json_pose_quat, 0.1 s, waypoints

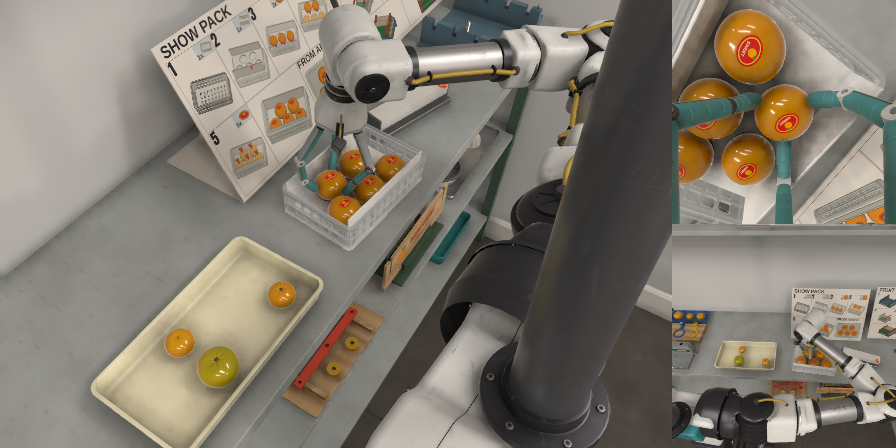R 465 -350 885, 10 1 -99, 99 8 10, 49, tips 0 -31 199, 27 16 199, -27 16 199. Base. Camera 15 230 1628, 39 -52 -76, -79 -61 1
{"arm": {"position": [0.465, -0.350, 0.885], "rotation": [0.034, 0.677, 0.735, 0.039], "gripper": 0.049, "thumb": [0.000, -0.031, 0.199], "index": [0.027, 0.016, 0.199], "middle": [-0.027, 0.016, 0.199]}, "base": [0.000, 0.000, 0.000]}

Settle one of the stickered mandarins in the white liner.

{"arm": {"rotation": [0.034, 0.663, 0.747, 0.040], "gripper": 0.054, "thumb": [0.000, -0.033, 0.199], "index": [0.029, 0.017, 0.199], "middle": [-0.029, 0.017, 0.199]}}
